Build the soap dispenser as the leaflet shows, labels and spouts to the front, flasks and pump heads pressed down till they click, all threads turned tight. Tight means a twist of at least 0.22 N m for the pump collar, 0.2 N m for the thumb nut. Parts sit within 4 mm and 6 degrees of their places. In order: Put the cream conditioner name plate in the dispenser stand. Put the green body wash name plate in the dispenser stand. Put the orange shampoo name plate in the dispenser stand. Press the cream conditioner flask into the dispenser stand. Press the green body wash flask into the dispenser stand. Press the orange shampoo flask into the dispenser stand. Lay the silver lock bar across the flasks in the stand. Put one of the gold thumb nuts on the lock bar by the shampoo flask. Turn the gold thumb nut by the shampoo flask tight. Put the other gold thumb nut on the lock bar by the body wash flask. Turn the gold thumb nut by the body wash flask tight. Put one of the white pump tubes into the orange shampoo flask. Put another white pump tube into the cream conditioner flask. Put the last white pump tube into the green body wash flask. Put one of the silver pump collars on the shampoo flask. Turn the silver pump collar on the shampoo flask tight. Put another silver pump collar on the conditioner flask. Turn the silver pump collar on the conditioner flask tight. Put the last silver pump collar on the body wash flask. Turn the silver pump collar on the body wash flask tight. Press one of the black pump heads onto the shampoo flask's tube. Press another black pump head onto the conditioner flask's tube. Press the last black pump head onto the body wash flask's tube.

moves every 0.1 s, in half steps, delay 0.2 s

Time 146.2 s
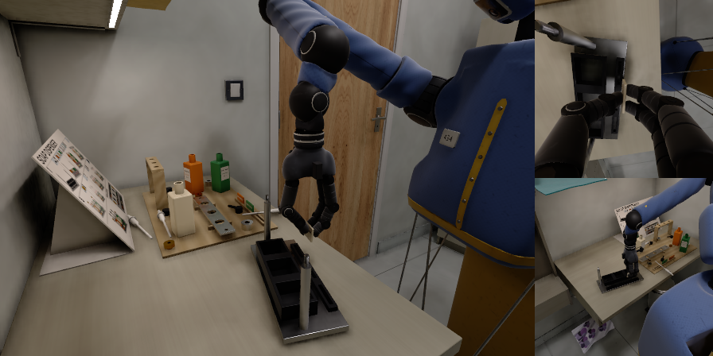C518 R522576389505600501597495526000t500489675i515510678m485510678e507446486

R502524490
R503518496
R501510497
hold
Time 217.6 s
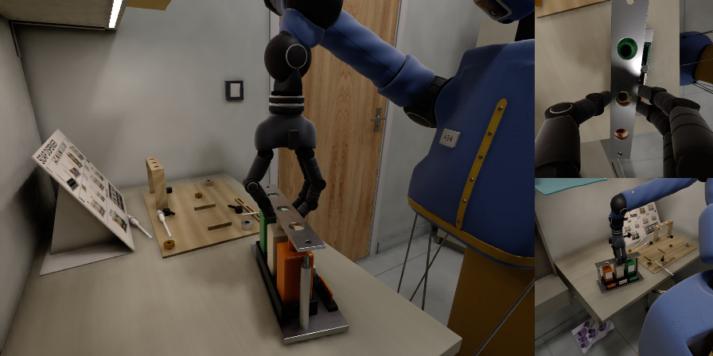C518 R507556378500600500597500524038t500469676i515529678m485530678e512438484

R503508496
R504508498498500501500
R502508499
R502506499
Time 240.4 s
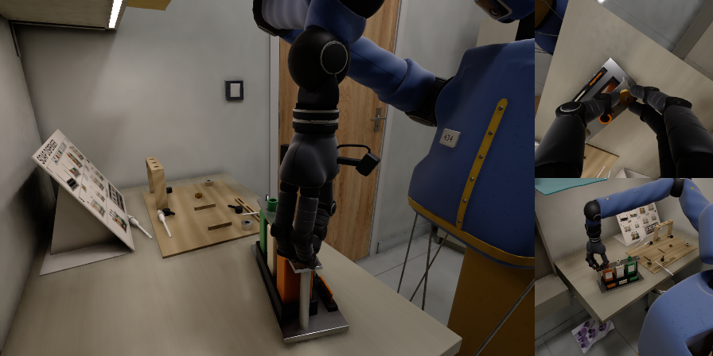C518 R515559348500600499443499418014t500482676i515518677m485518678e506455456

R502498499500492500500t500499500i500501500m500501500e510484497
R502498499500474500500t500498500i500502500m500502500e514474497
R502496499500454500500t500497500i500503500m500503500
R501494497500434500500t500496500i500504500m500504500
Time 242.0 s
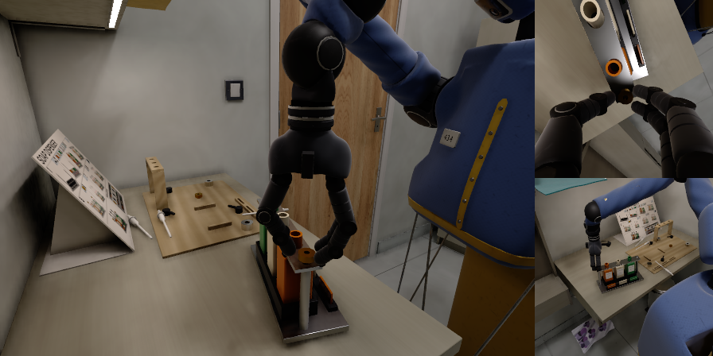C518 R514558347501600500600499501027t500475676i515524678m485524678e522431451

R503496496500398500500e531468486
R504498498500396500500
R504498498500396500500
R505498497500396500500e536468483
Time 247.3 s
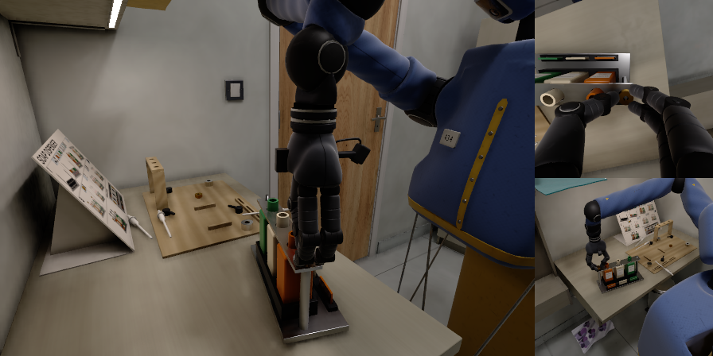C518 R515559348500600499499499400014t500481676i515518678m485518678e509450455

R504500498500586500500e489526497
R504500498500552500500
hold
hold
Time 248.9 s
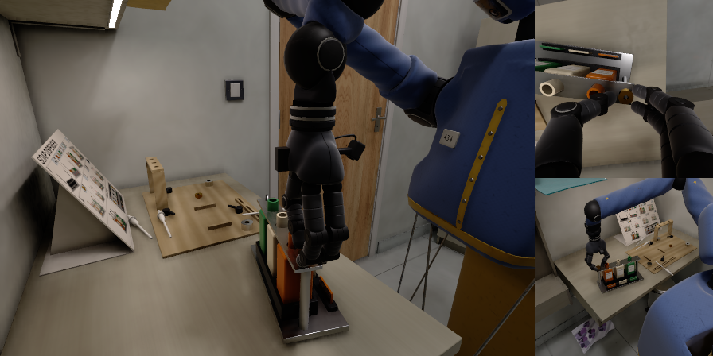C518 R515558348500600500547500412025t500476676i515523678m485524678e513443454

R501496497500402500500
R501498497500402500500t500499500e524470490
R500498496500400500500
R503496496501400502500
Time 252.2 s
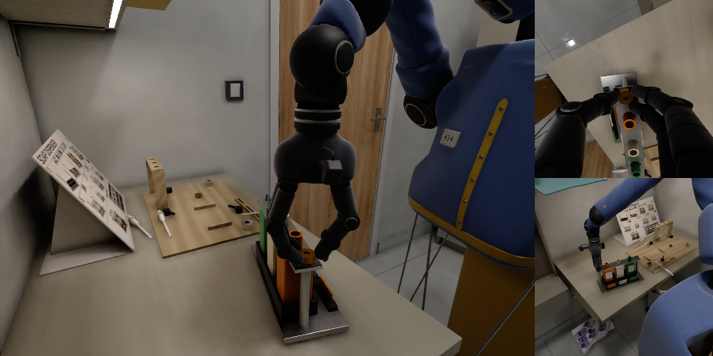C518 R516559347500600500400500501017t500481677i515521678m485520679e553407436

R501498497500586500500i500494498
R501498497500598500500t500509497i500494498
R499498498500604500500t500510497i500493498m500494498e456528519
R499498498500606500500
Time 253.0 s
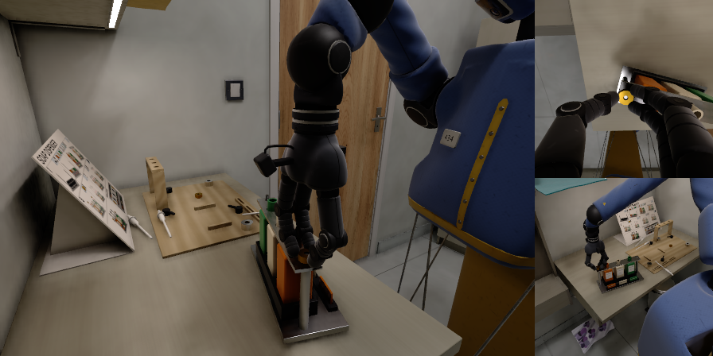C518 R515560346500600500478500597015t500481677i515519678m485518678e535419445

R501498502500604500500e461536512
R499500503500604500500
R502500504502604499500
R502500504502602499500e466540509
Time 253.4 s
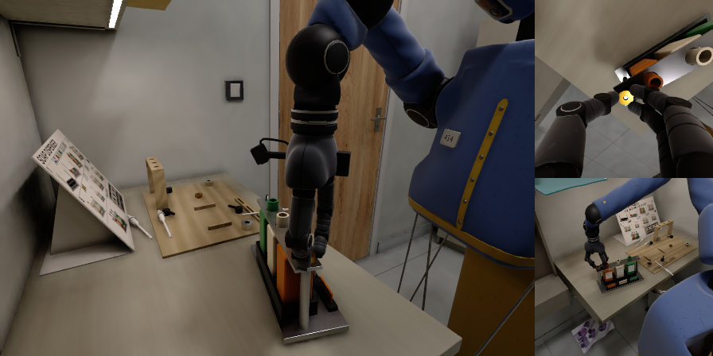C518 R514559346500600500553500584015t500481677i515519678m485518678e526426449

R502500504500600500500
R504500503500600500500e469538510
R504500503500600500500
R504500503500600500500e472538506
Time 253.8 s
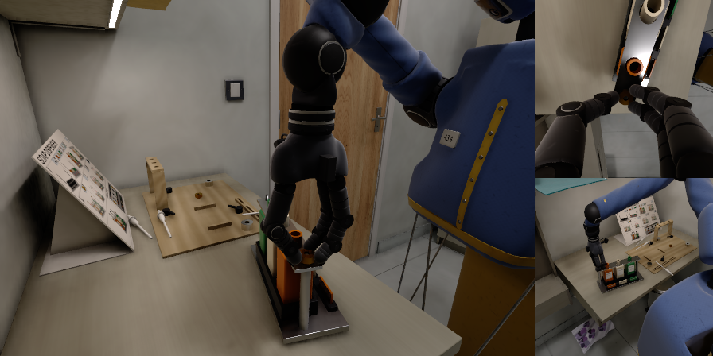C518 R514560347500600500597500523015t500481677i515518678m485518678e519434452

R505500502499600498500
R505500502499600498500e476536506
R505500502502600499500
R507500501502598499500
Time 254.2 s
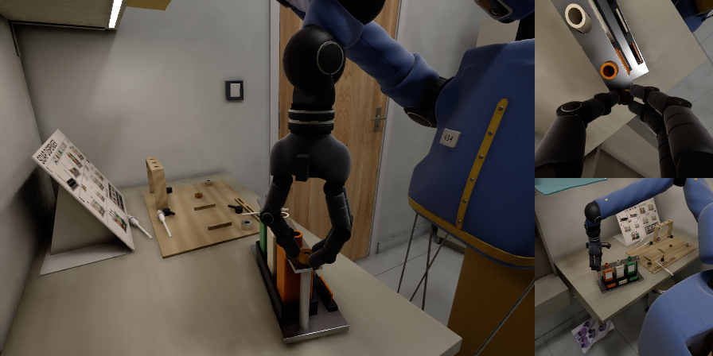C518 R514560347500600499587499450015t500481677i515518678m485518678e514442455

R507500501500596500500e479536502
R506500499500596500500
R506500499500596500500e483532498
R506500499500596500500
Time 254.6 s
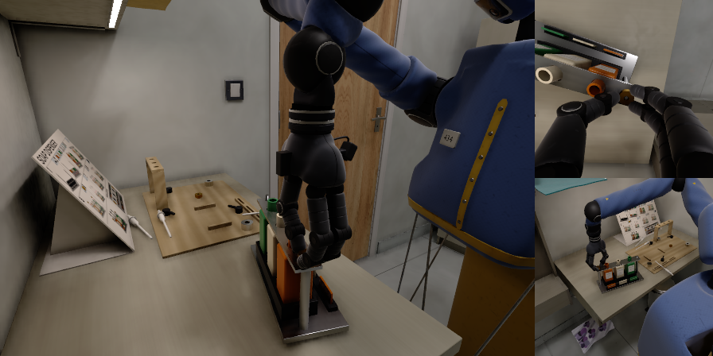C518 R514560348500600499530499405015t500482677i515519678m485519678e509449455

R507500496500594500500e486530499
R505500497500594500500e487528498
R505500497500564500500
R503500496500526500500
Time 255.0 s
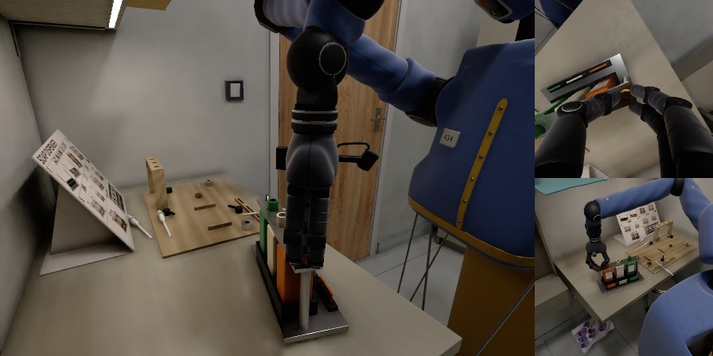C518 R515560348500600500460500408015t500482677i515519678m485519678e506455455

hold
hold
R502500499500494500500t500505498i500496499m500496499e504490500
R502498499500488500500t500501500i500499500m500499500e512476501
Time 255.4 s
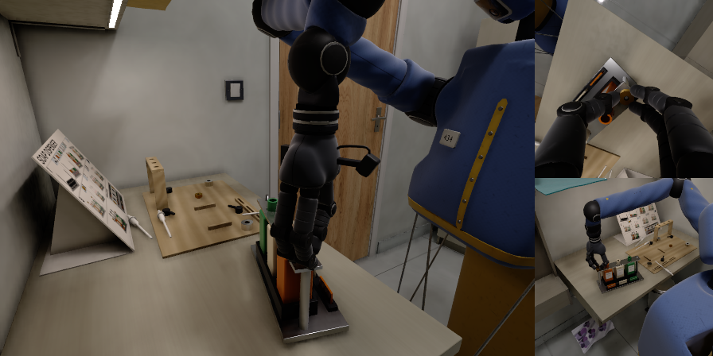C518 R515560348500600500442500418015t500482677i515519678m485519678e506456455

R502496499500470500500t500499500i500501500m500501500
R502496499500450500500t500497500i500502500m500503500
R500496500500430500500t500496500i500504500m500504500
R499494498500412500500t500494500i500505500m500505500e514472497
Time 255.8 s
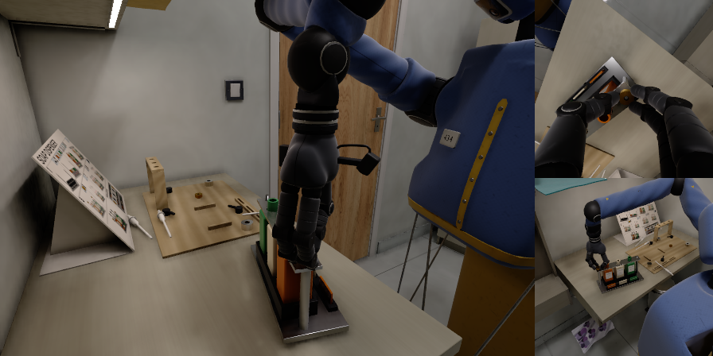C518 R515559348500600500456500410017t500481677i515521678m485520678e508451455

R501492497501404502500m500504500
R501494497501402502500i500501500m500501500
R501498497500402500500i500499500e518474495
R499498498500400500500t500498500
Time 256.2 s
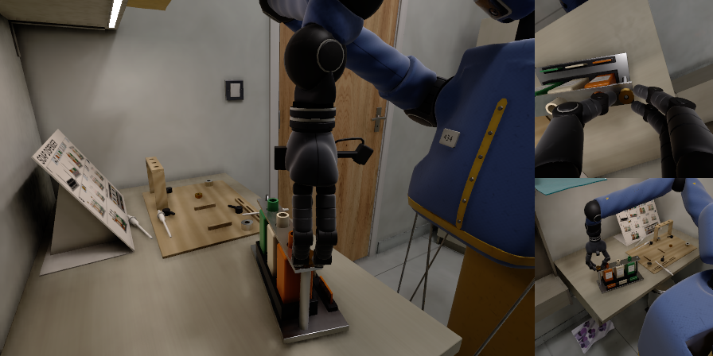C518 R515559348500600500520500402027t500476677i515525678m485525678e512445455

R501496497500400500500t500499500
R501496497500400500500e523468492
R501498497500400500500
R503496496501402502500
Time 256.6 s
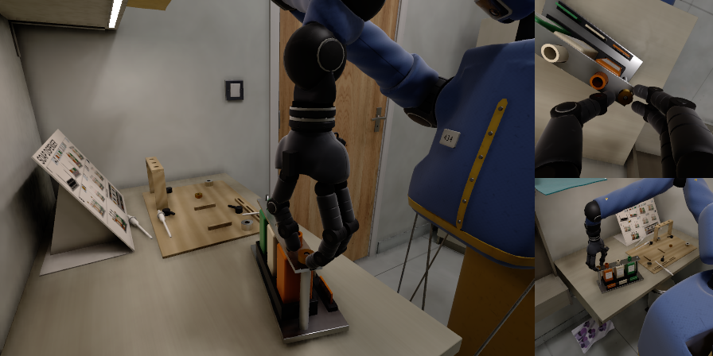C518 R514559348501600500582499443028t500474677i515524678m485524678e517438453

R500498496501402502500e528468485
R502498495500400500500
R503496496500398500500e530466488
R504496498500396500500
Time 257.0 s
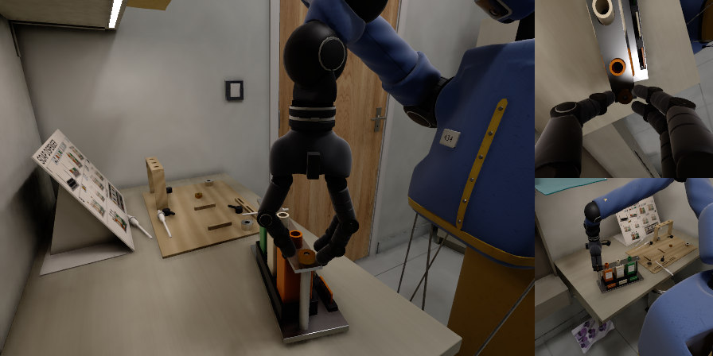C518 R514559347500600501599499514028t500474677i515524678m485524678e523430450

R505496497500398500500e535466486
R504498498498396501500
R504498498498396501500
R505498497500396500500e539468479
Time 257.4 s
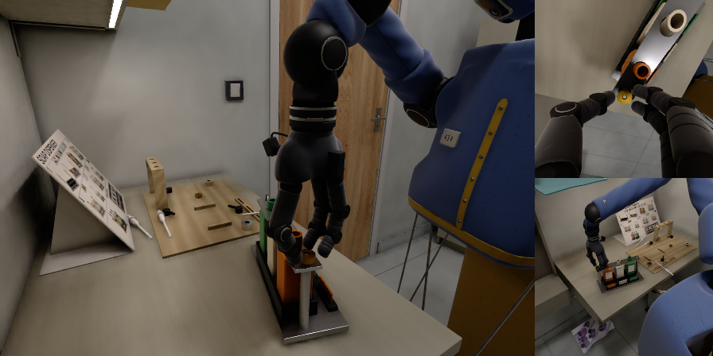C518 R514558347500600501561499579028t500474677i515524678m485524678e531422447

R506498499501396502500
R504496500500396500500
R504498500500396500500
R503498501500396500500e543474479
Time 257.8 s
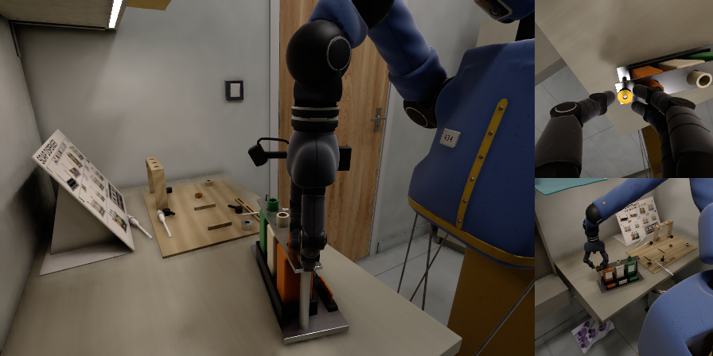C518 R515558346500600501487499599027t500474677i515524678m485524678e540415443

R504498503500396500500
R505500502500396500500
R504502503500400500500
R503500501500408500500e537482476
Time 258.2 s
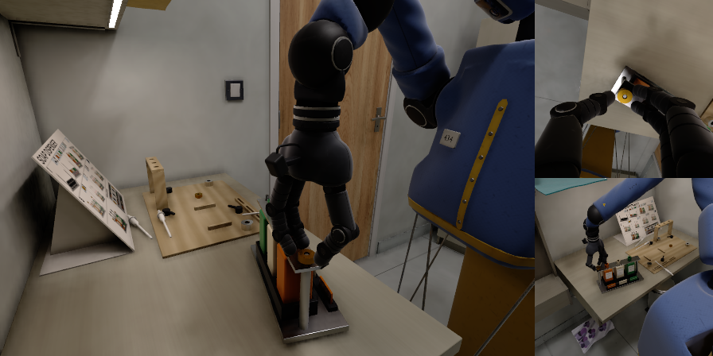C518 R515559347500600501420499560027t500474677i515524678m485524678e550409438

R503498501500414500500
R503500501500434500500e511496492
R501500502500468500500
R500498500
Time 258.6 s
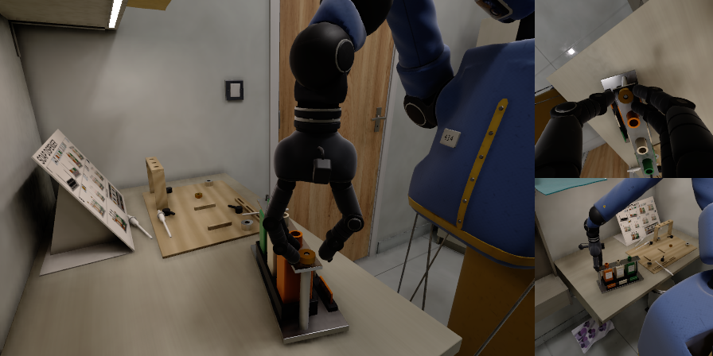C518 R516559347499600501400499497027t500474677i515524678m485524678e557406434

hold
R504498498498500501500
hold
R502498499500500500500
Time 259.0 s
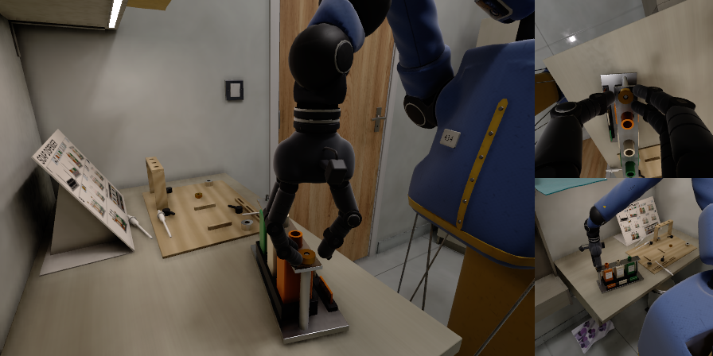C518 R516559347500600500401500489027t500474677i515524678m485524678e557406434

Rt500506500i500495500m500495500
R502498499500502500500e482508505
R503498501500506500500t500506500i500495500m500495500e474512511
R501498502500508500500t500506500i500499500m500499500e473514512
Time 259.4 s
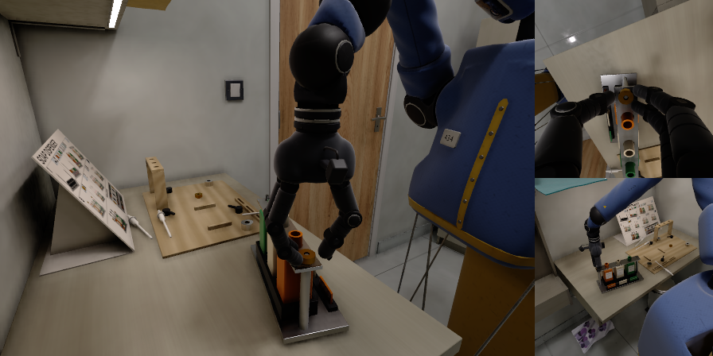C518 R516559347500600500401500489023t500477677i515522678m485522678e556406435

R503498501500512500500t500509496i500493497m500493497e469518514
R502498499500520500500t500519491i500485494m500485494e458524518
R502498499500536500500t500521489i500482493m500483493e453528518
R502498499500554500500t500517492i500485495m500486495
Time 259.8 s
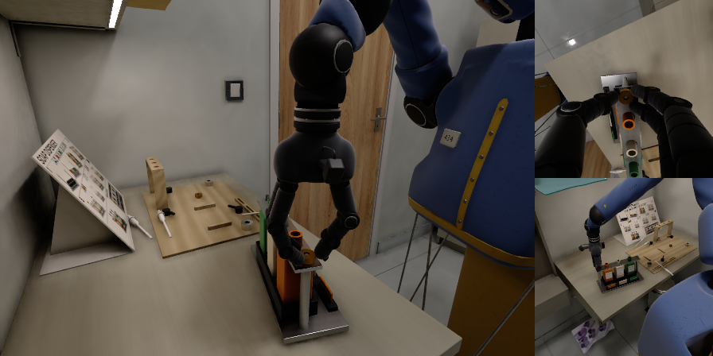C518 R516559347500600500400500497016t500481677i515520678m485519678e549409439

R501500497500574500500t500519491i500484494m500484494
R501504497500592500500t500512495i500489496m500489496
R503506496500600500500t500511496i500489496
R503506496502604499500t500511495i500488495m500489496
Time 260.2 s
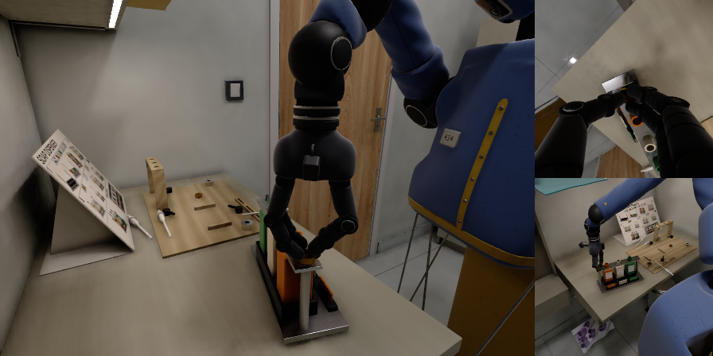C518 R515558347500600499409500541002t500490672i515514676m485513676e540414444

R501506497502604499500t500512495
R501506497500604500500t500513494i500487495m500488495e461538507
R501506497501602502500
R499508498501604502500
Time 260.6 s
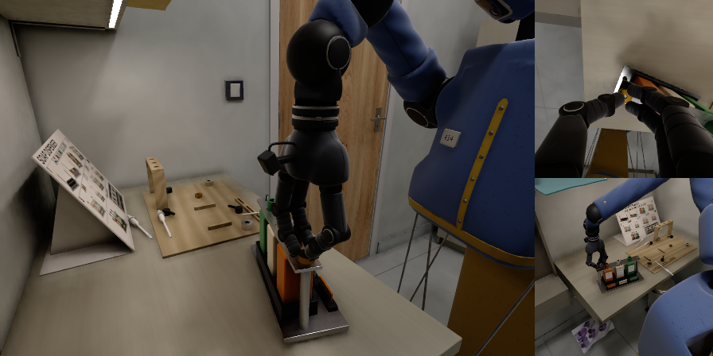C518 R515558347500600500464500593002t500490673i515514677m485513676e531421447

R500508500500604500500t500512494i500488495m500489495
R498508501500604500500e462542509
R498508501502602499500t500511495i500489495m500490496e468540504
R498508501502598499500e468540504
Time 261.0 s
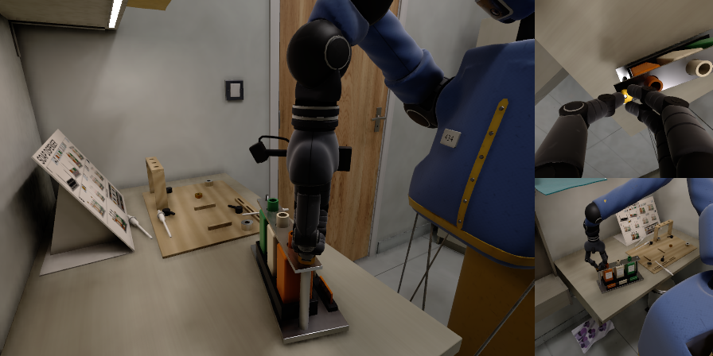C518 R515558347500600500540500592001t500490673i515514677m485513676e524429450

R499508503502592499500e477530503
R499508503500590500500t500510496i500490496e483524502
R500508504500594500500e478530505
R502508504502598499500e473536505
